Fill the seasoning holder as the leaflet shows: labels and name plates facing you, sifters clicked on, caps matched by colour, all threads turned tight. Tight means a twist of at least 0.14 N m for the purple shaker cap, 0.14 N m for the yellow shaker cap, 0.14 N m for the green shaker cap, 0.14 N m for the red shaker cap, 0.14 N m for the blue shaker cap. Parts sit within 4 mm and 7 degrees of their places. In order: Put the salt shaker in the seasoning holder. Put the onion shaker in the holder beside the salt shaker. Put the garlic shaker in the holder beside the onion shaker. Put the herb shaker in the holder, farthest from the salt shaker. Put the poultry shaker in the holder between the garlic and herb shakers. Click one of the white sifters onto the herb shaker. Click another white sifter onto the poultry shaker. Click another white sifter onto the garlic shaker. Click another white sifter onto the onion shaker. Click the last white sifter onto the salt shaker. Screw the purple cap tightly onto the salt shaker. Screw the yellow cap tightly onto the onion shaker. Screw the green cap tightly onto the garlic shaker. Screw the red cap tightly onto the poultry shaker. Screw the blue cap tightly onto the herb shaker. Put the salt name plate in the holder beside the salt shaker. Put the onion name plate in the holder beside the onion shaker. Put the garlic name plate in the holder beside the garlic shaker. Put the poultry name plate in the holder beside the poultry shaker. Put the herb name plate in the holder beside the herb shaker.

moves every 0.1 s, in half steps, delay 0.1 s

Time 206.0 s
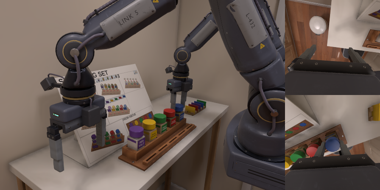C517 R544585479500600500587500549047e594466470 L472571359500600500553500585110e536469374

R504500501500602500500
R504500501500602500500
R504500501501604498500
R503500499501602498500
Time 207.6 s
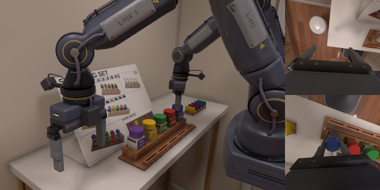C517 R544585479500600500477500403047e588475439 L472571359500600500553500585110e536469374

hold
hold
R503498502500492500500
R503500502500454500500
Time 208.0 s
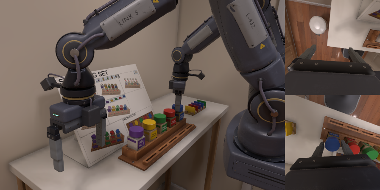C517 R544585479500600500478500403057e588475439 L472571358500600500553500585110e536469374

R502500501499414502500
R502498501499396502500
R504498501500394500500
R503498499500392500500
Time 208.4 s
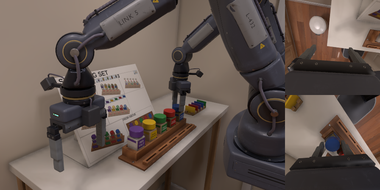C517 R544585479500600500539500408057e590472447 L472571359500600500553500585110e536469374

R502498501500390500500
R502498501499394502500
R503498499499394502500
R503498499500394500500
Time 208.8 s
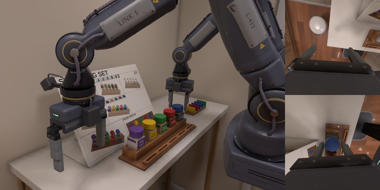C517 R544585479500600500594500466057e592468457 L472571359500600500553500585110e536469374

R503500499500400500500
R502500501500440500500
R503498502500480500500
hold
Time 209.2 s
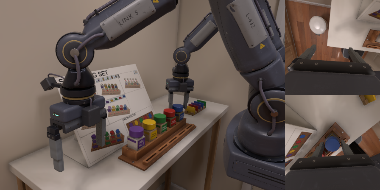C517 R544585479500600500597500524057e593467466 L472571359500600500553500585110e536469374

R503500499500500500484
hold
hold
hold
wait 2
